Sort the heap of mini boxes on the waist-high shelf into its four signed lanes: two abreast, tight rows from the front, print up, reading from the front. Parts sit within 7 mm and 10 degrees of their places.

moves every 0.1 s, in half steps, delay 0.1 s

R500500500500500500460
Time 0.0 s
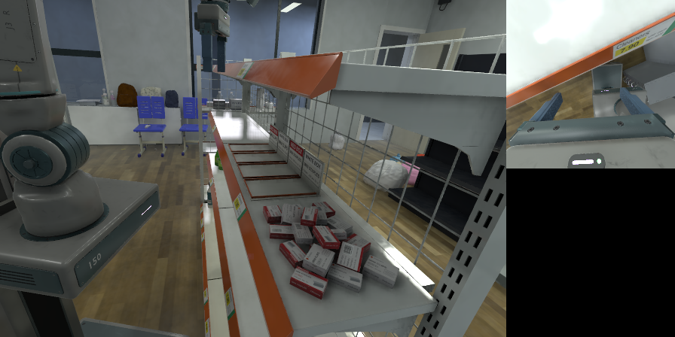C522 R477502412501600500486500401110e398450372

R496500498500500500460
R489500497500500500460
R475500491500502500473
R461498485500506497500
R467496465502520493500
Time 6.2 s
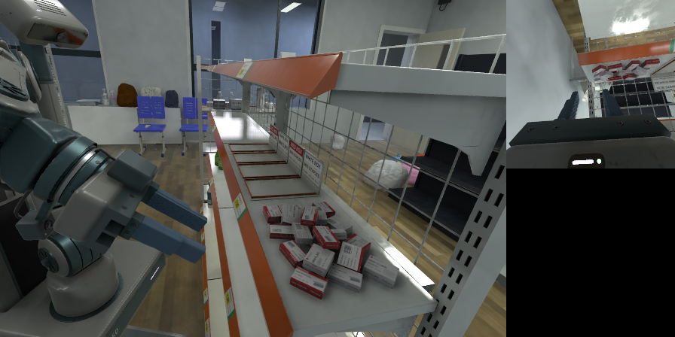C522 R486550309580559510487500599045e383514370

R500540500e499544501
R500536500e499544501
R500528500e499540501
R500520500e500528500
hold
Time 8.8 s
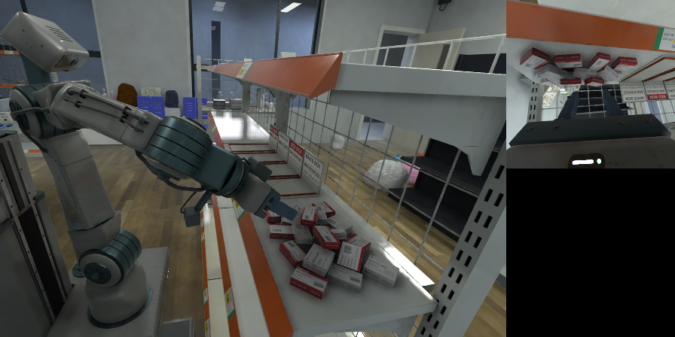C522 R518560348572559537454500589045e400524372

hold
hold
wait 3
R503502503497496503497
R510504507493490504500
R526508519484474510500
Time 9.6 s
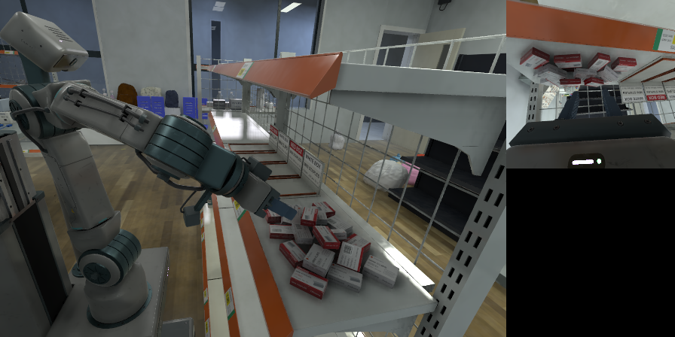C522 R519560349570561538451501587042e402524371

R538512531477456514500
R553516541473438518500
R558516547473426518500
R554516542480430517500
R542514535488444511500
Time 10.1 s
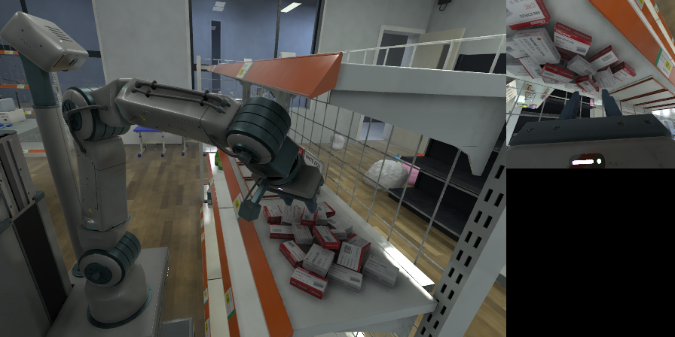C522 R531564359536578551414507550042e433525370

R525506520496464507500
R514502512500480503500
R506500503500492500500
hold
hold
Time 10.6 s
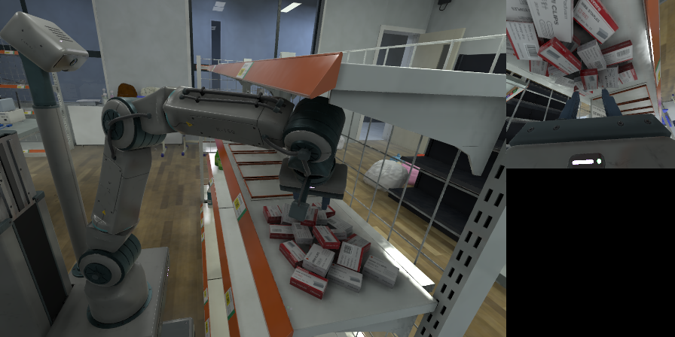C522 R535565362524580554406505533042e443528369

hold
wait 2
R501500507507500499495
R503502511513498496500
R504510516519498493500
R505516514519500493500
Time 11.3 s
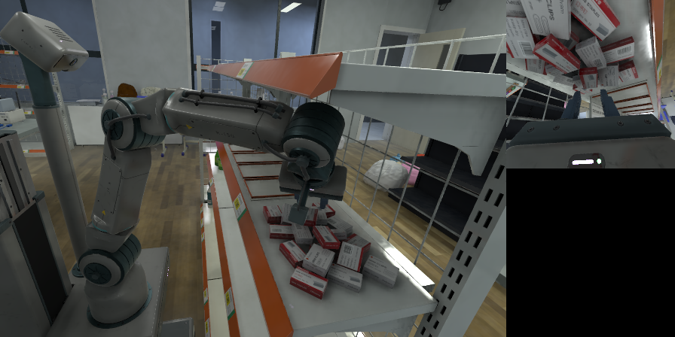C522 R535565363525577559406505533037e443528369

R504524510513500496500
R501526504
R500522500
R500512500
R500506500
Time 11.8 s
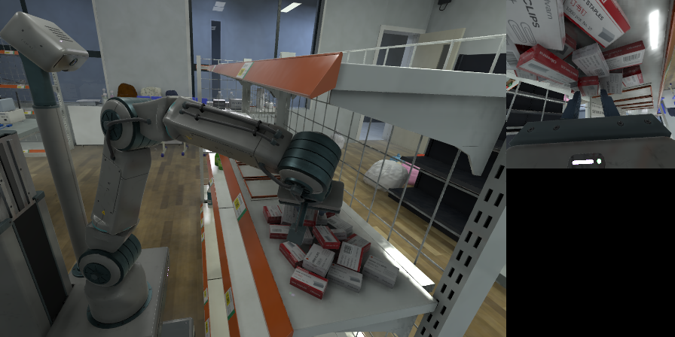C522 R536570365527571565406505533037e443528369

hold
hold
R500500500500500500485
hold
hold
hold
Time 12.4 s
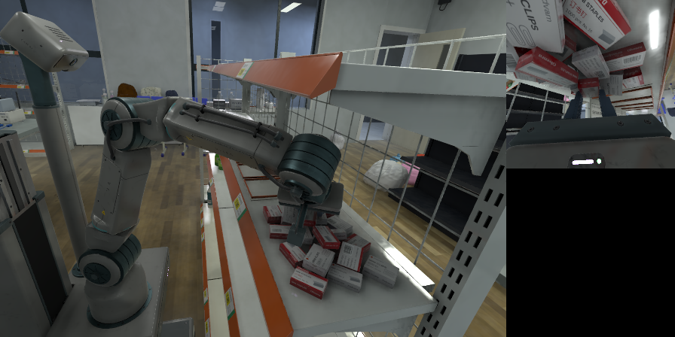C522 R536571365527571565406505533030e443528369

hold
hold
R500492500
R499482501
R493470513500498500500
R487462529500494500500
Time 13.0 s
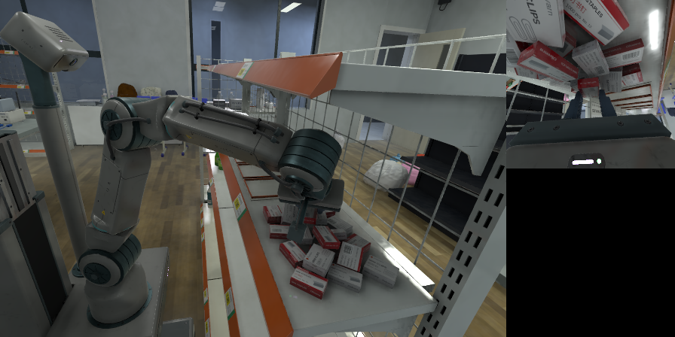C522 R536569365527571565406505533030e443528369

R475466557499490501500
R464480581497486503500
R454496605497480503500
R448508619497478503500
R445514625497476503500
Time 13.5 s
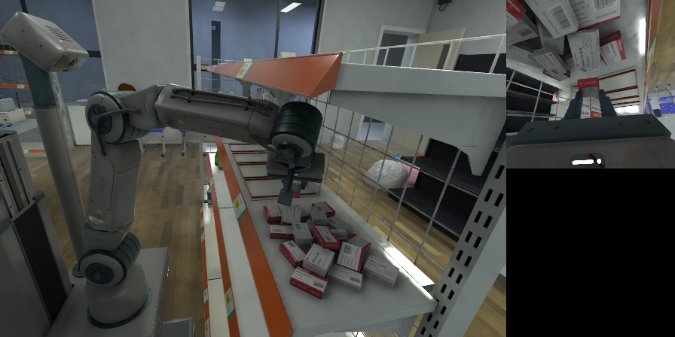C522 R528564384518573566402504521030e435525372

R444514626500476503500
R444514626500476503500
R444514626500476503500
R444514626501476504500
R445514625503478503500
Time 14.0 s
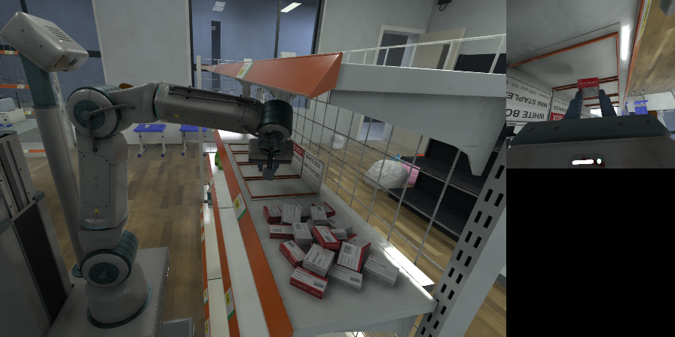C522 R513567417502574568400502500030e425524375

R446514623504478502500
R449512618504478502500
R457512600504482504500
R464510578504486502500
R476504550503490500500
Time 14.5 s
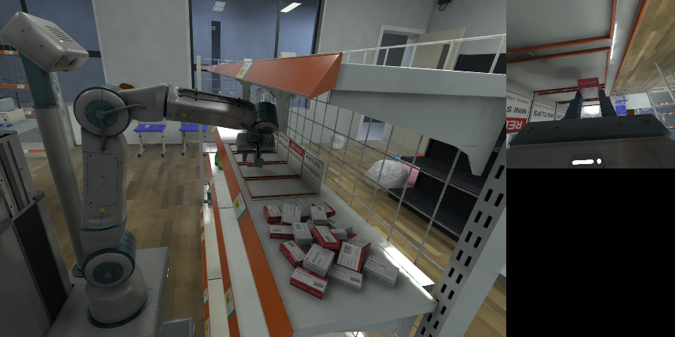C522 R501571446487572569402499482030e425524378

R488502528
R498500510501498501500
hold
hold
R499500499
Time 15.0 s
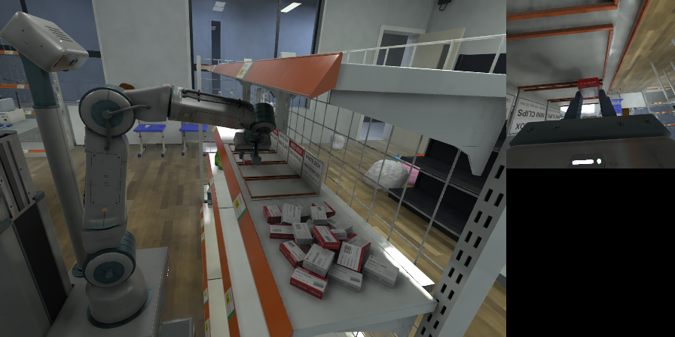C522 R499571452485571569402499479030e426524380

hold
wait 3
R503508500500502500500
R503516500500504497500
R503522500
R500520500
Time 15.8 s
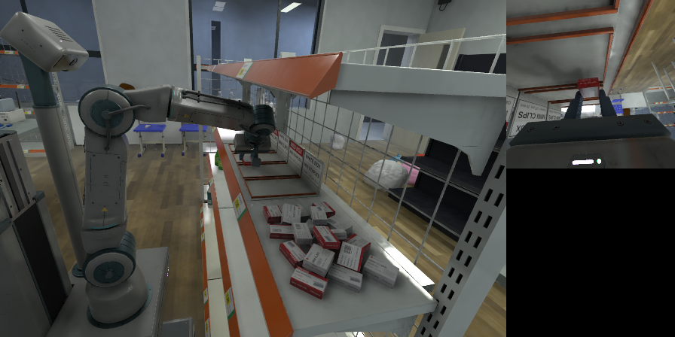C522 R499574452486571569402500480030e425524379

R501518501
R500514500
R499508501
R498504504
hold
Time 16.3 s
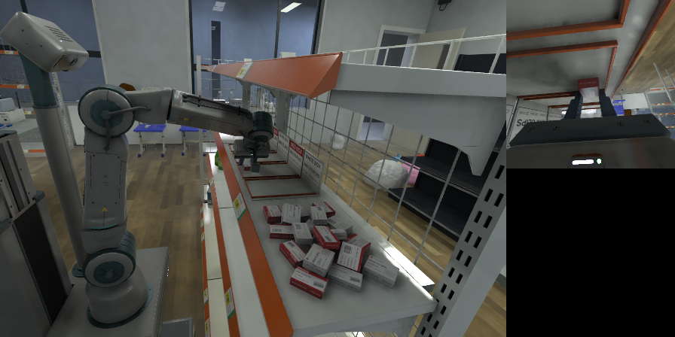C522 R499577452487571569402501480030e426524380

hold
hold
R500500500500500500510
R500500500500500500505
hold
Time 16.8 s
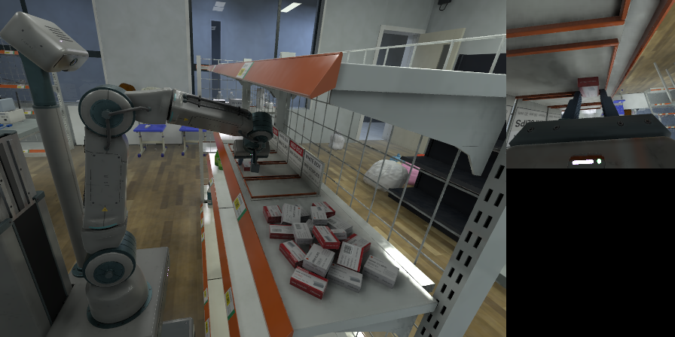C522 R499577452487571569402501480040e426524380

hold
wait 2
R501494499
R503484497
R506476486
R513472471497502500500
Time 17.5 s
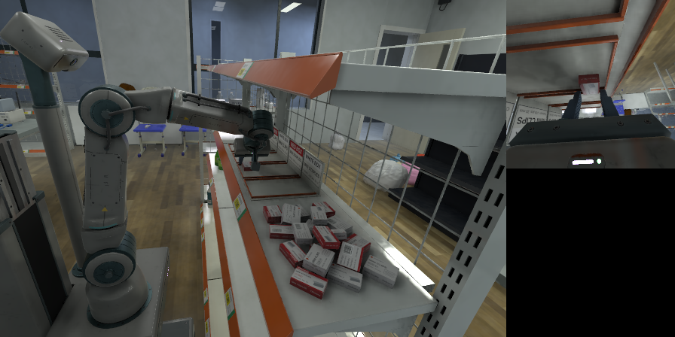C522 R499575452487571569402501480035e426524380

R529478444494506500500
R541486419493510498500
R553492396492512497500
R559492385490512496500
R565492380490512496500
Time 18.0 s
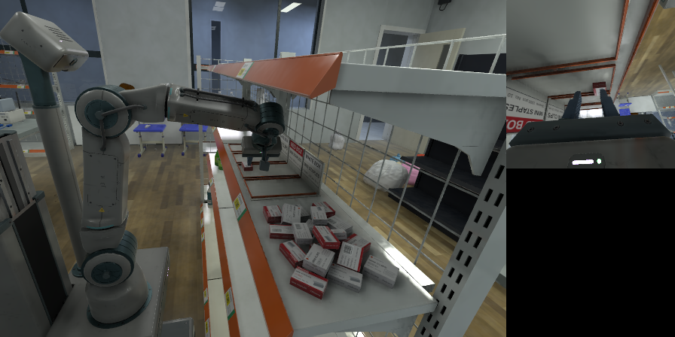C522 R508571433493575566401501487035e426524378

R563492378492512497500
R563492378492514497500
R563492378490514496500
R563492378490514496500
R563494378490514496500
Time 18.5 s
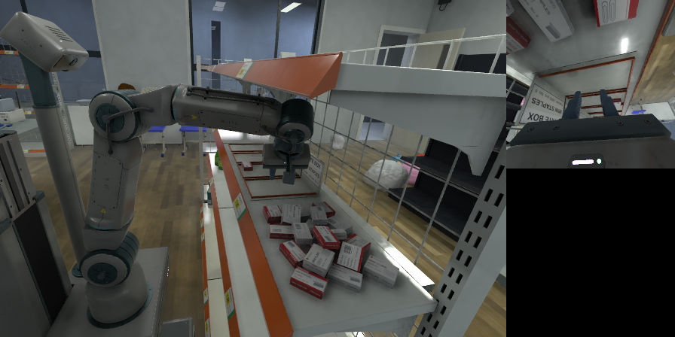C522 R526568399504580559400505500035e437526375

R562498380492514497500
R559500385493512496500
R550500402493510496500
R538500424494508497500
R524500452497506497500
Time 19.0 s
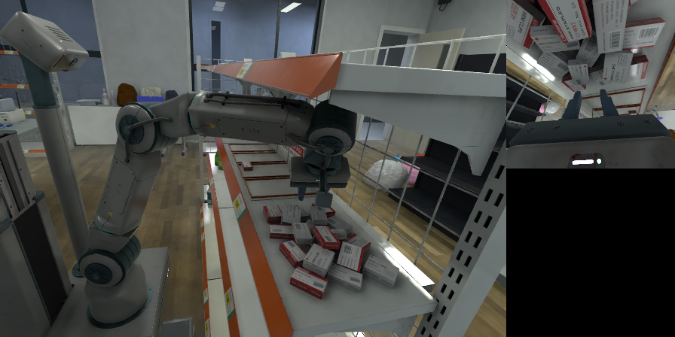C522 R539568373511584554401508509035e449530371

R515502475499504499500
R506500492499502499500
hold
hold
hold
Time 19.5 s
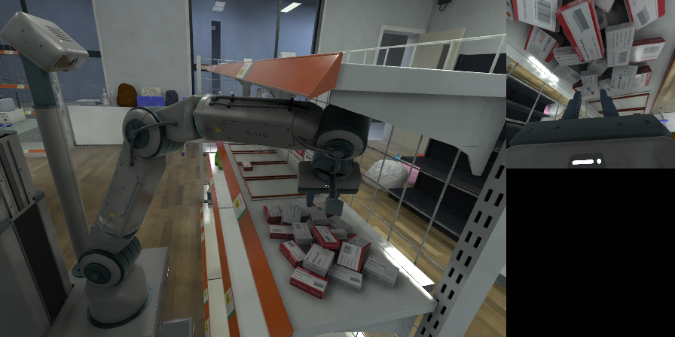C522 R541568368513584553401509511035e453531369

R500500500500500500507
hold
hold
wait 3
R500504500
R500508500
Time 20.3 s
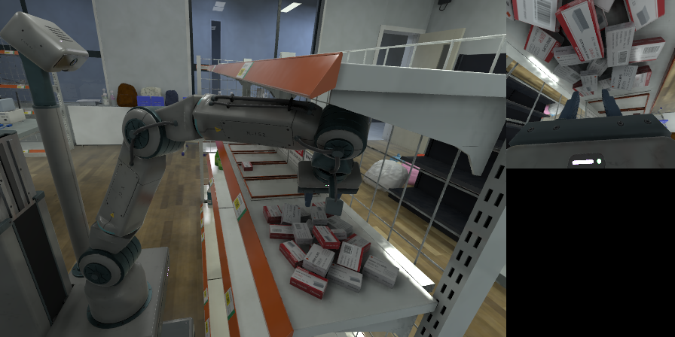C522 R541568368513584553401509511042e453531369

R501516501
R501522501501500501500
R501526501
R503524500
R501518501
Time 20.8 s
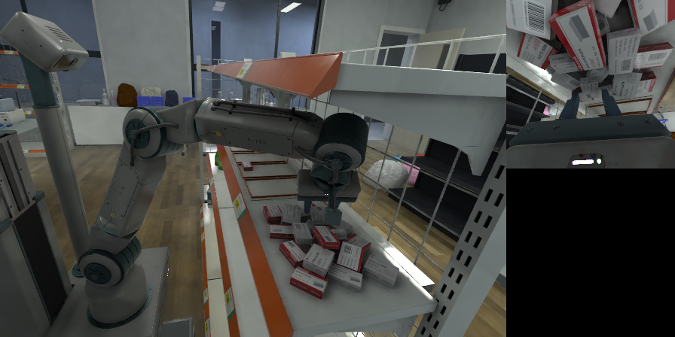C522 R542573369513584553401508511042e453531369

R501512501
hold
hold
hold
R500500500500500500480
hold
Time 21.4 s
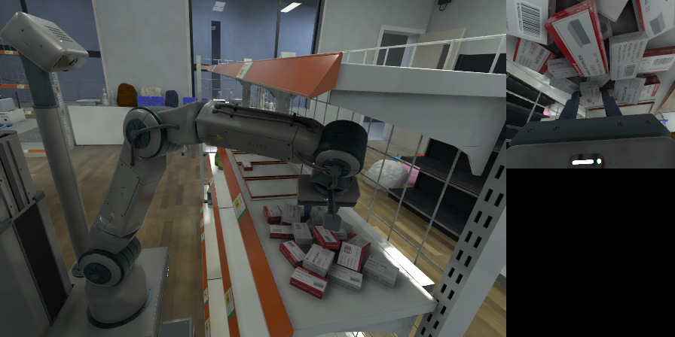C522 R542575369513584553401508511042e453532370

hold
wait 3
R499492499
R497484500500500497500
R496472504497494486500
R494468508492484472500
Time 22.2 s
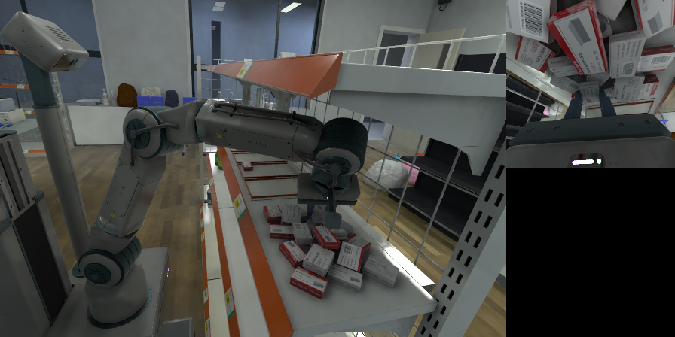C522 R542574369513584553401509511030e452531370

R490470515481470452500
R487480521475460436500
R484484527465452429500
R482490528455446430500
R480494531443440438500
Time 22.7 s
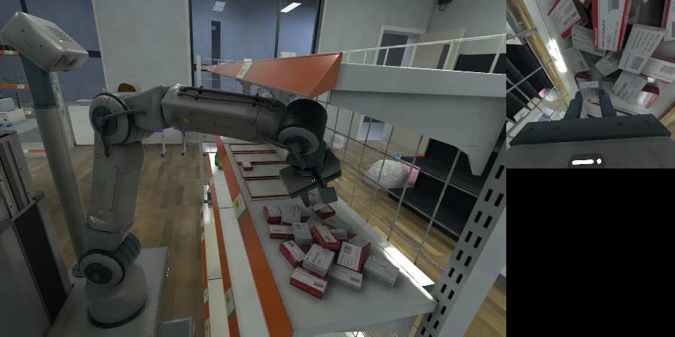C522 R539568373536581545415549480030e434525372

R474500531436436448500
R472502529430432462500
R471504530428430472500
R471506530427430479500
R471506530425430483500
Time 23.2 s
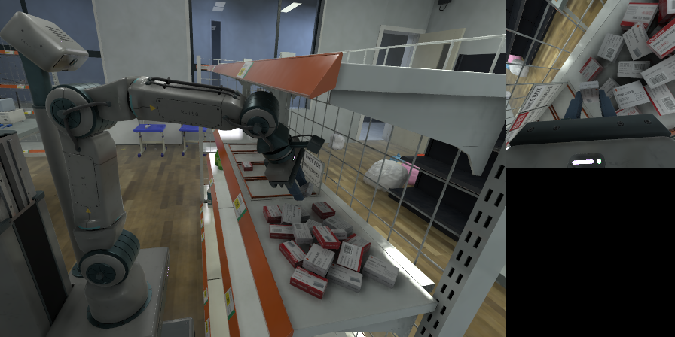C522 R533568381550583525471544415030e416523373

R470506532425428488500
R471508530425428494500
R470510529428428503500
R467510529428428514500
R467510529430428525500
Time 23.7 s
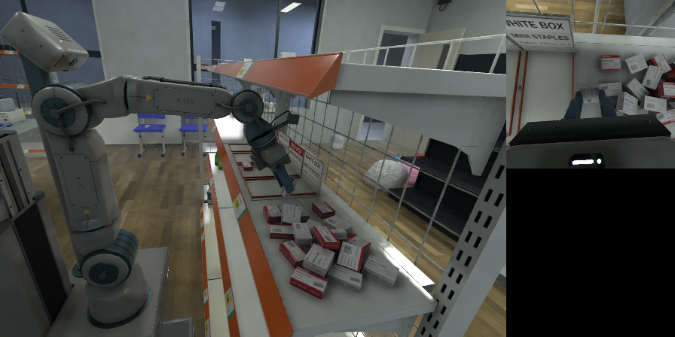C522 R526569389549587501534481408030e410523374

R467508529433428534500
R467508526437430541500
R467510526440430547500
R465510528444430551500
R467508526449434554500
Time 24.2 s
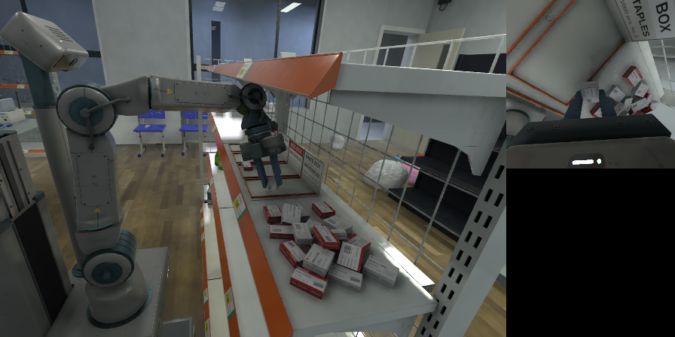C522 R517572396530592473587462468030e419523377

R471506522461444549500
R478506518469456540500
R484504510481472526500
R491502505490486515500
hold
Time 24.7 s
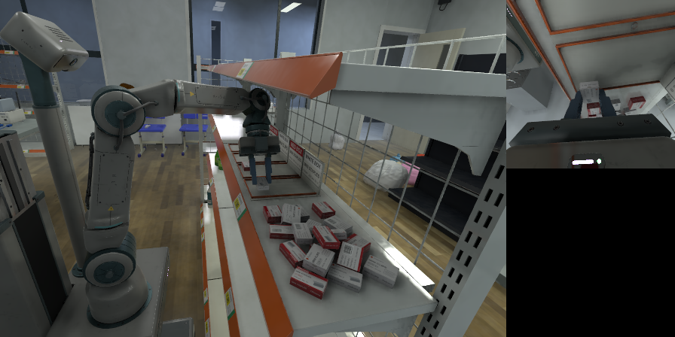C522 R510573401512587452598497518030e429524383

hold
R500500500500500500500
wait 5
R500506500503498500500
R500512500
R500516497503498500500
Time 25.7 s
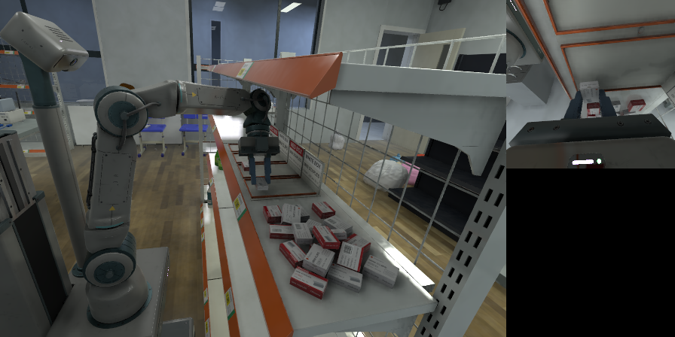C522 R510574401511587452598500521030e429525383

R501518499
R500518500
R500514500
R500508497
R502504496
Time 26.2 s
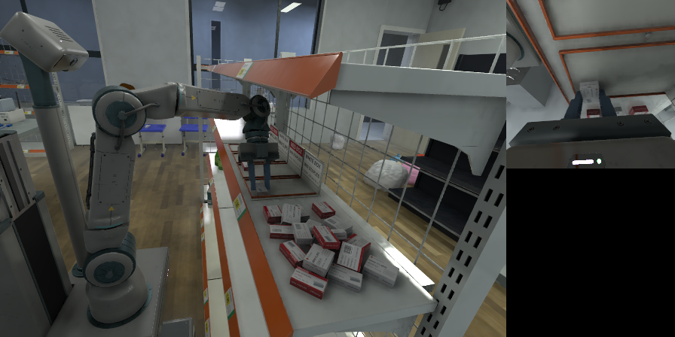C522 R510578401511587453598500522030e429524383

hold
R500502497
hold
hold
R500502500500502500510
R500502500500502500505
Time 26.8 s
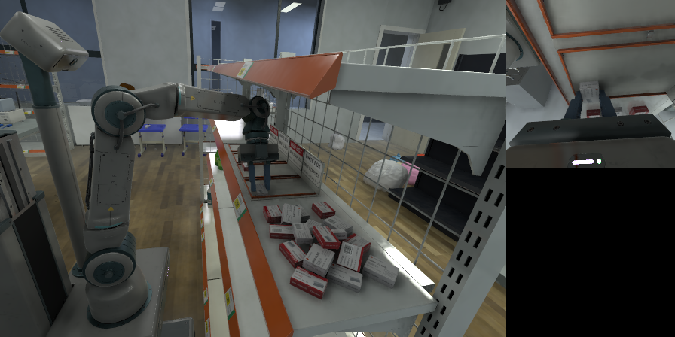C522 R510579401511587453598499522030e428524383

R500502500501500501500
hold
hold
hold
R500494500
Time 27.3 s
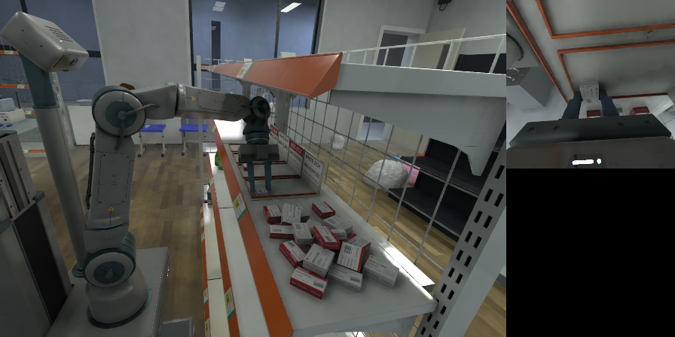C522 R510579401511588453598500521035e429524383

R501484499
R509470492499498499500
R520460483497494497500
R540462464493490496500
R563470445490484496500
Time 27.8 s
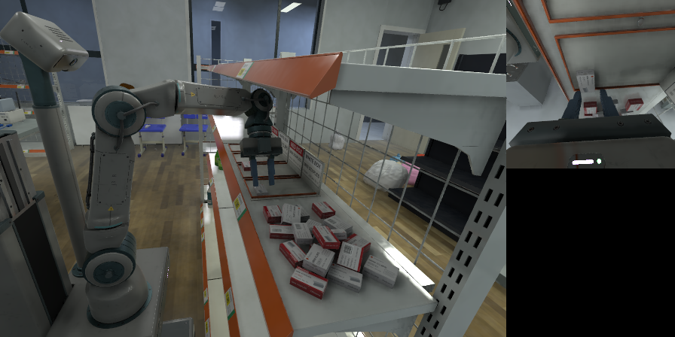C522 R514572397514586452597498525035e429525383

R584480425487480493500
R594486416485476493500
R598490412483474491500
R601490412482474493500
R592488417483478491500
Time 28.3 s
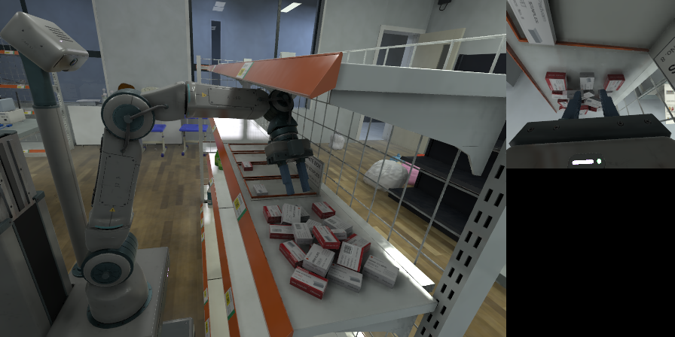C522 R535568378527579446591498542035e435526382

R582494430485480493500
R563508445487484495500
R546520459490488496500
R527522477
R513516488497496497500
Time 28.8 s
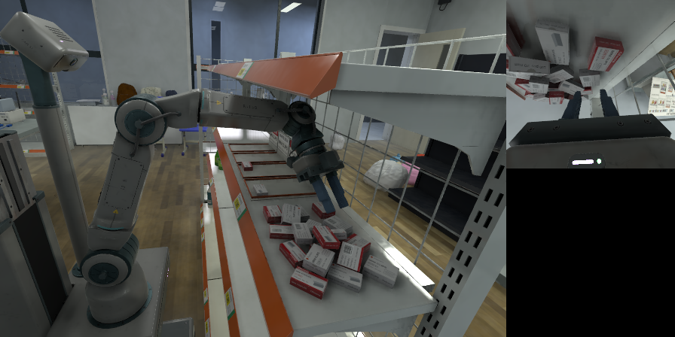C522 R552569363538572442584500555035e443528381

R506508497
hold
hold
hold
R500500500500500500516
hold
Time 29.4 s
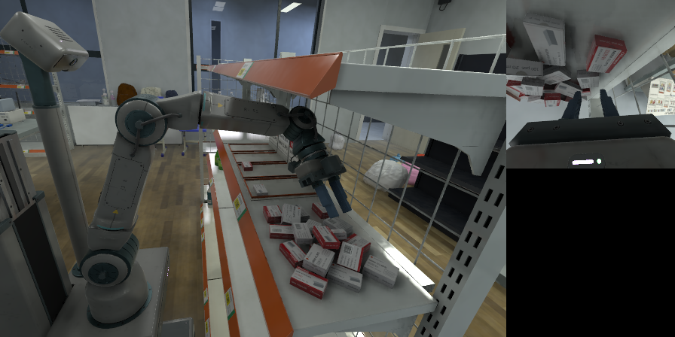C522 R553571362539571442583500556040e443528380

hold
hold
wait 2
R499504501500500500494
R497508500
R497516500499502499500
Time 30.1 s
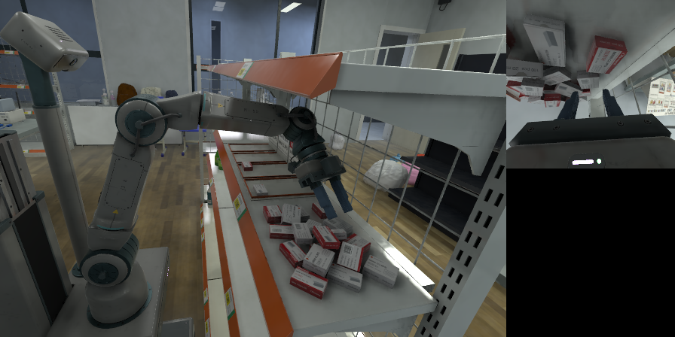C522 R553571363539571442583500555045e443528380

R497524500
R499528501
R500526500
R501518499
R500512500
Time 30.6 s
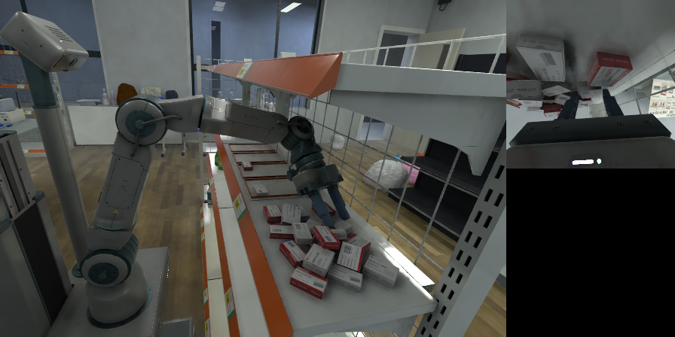C522 R552577363539570441584499555045e443528381

hold
R500502500
hold
hold
R500500500500500500486
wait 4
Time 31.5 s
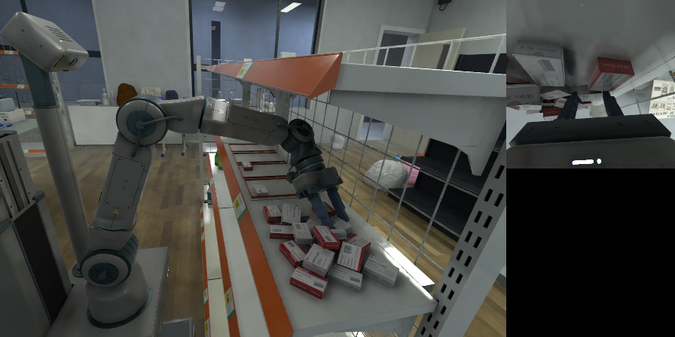C522 R552578363539570441584499555045e443528381

hold
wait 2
R500492500500500500490
R499484501
R496472507509498497500
R491464517519498493500
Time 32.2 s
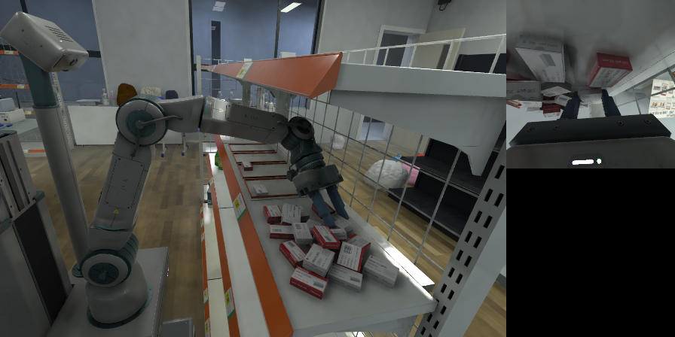C522 R552576363539571441584499555039e443528381

R482464536541494485500
R475472557561492480500
R464472573580492479500
R459474584591492482500
R453482590592494495500
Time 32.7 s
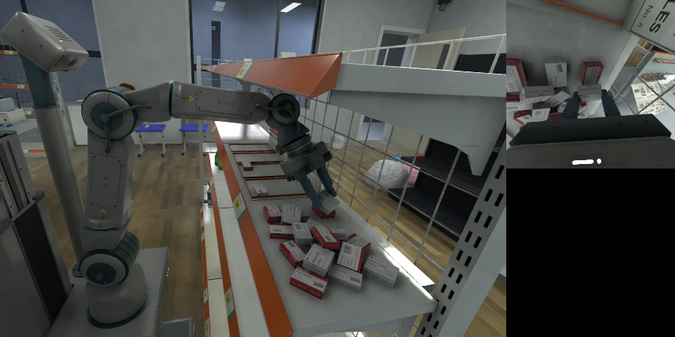C522 R546569376553583481578462550039e430524377

R449492588589496515500
R447506584580494543500
R443512577571492565500
R443516571561490575500
R446516565554490576500
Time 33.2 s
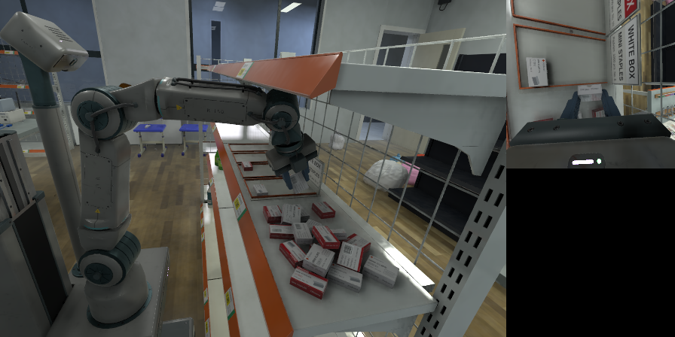C522 R533568397527586543590461521039e427524375

R454514553544490566500
R465514539534492553500
R477508525522496534500
R488504514511498520500
R494502506504498507500
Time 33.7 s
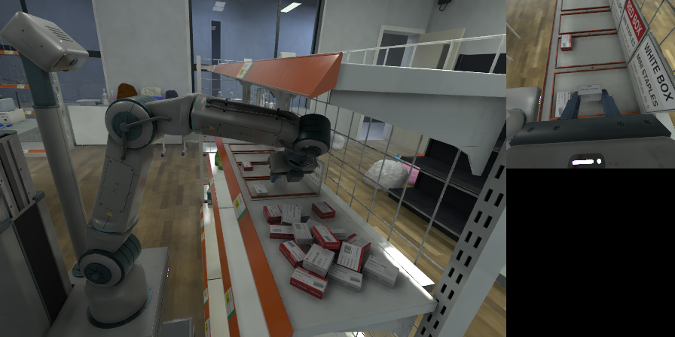C522 R524571407487572568598498520039e443528373

hold
hold
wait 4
R499504501
R497508503500502500500
R497512503
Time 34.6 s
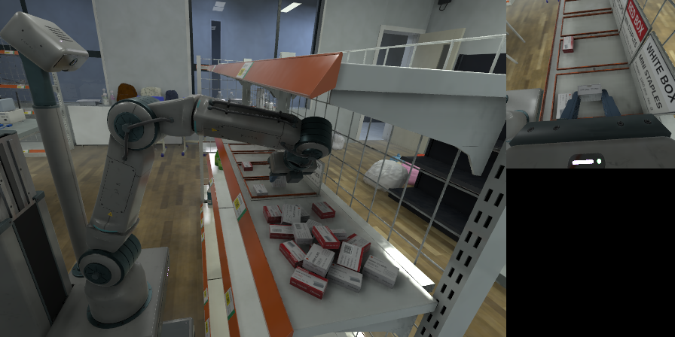C522 R523572408486571569598500521039e444528373

R499512501
R500510500
R500508500
hold
hold
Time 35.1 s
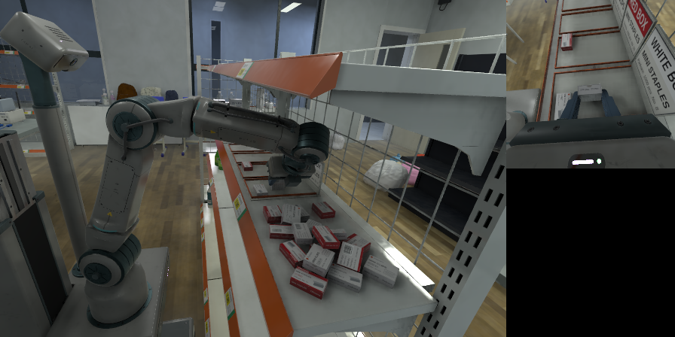C522 R523575408486571569598500520039e444528373

hold
R500502500500500500510
R500502500500500500508
R500500500
hold
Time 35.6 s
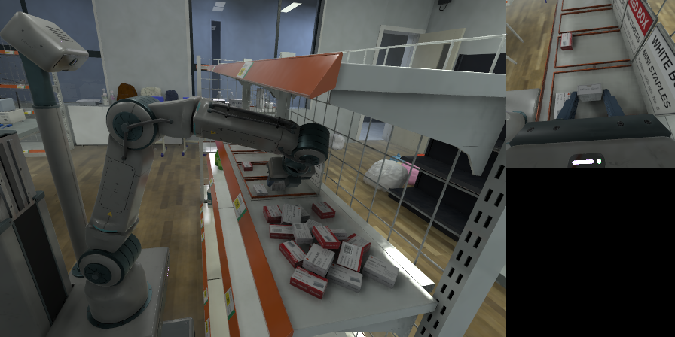C522 R523575408486571569598500520047e444528373

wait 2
R500500500494500500500
R500502500486500497500
R500506503468500492500
R499512501448500489500
R498516504425498486500
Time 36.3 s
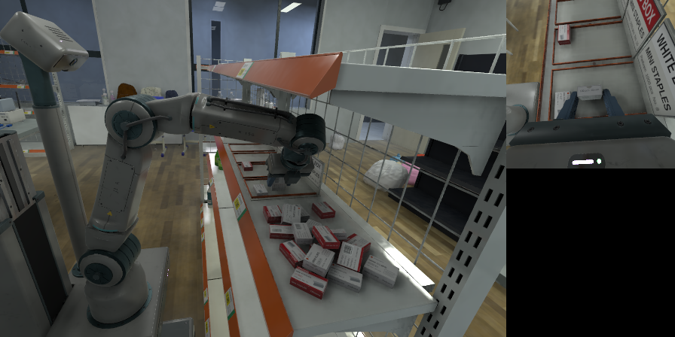C522 R523576408489581557598500520047e442527374

R499518501410498481500
R501512501403498477500
R501504499400500477500
R501498499401500478500
R501492501406500480500
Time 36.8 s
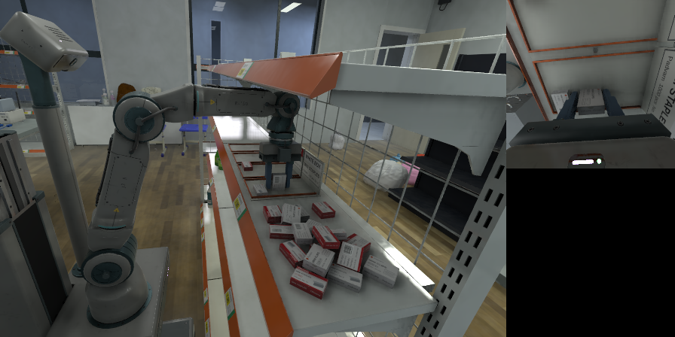C522 R523579408504598481598500520047e440527384

R500488503420500483500
R500490503437500486500
R500494500461500491500
R499498499479500495500
R499500499490500498500
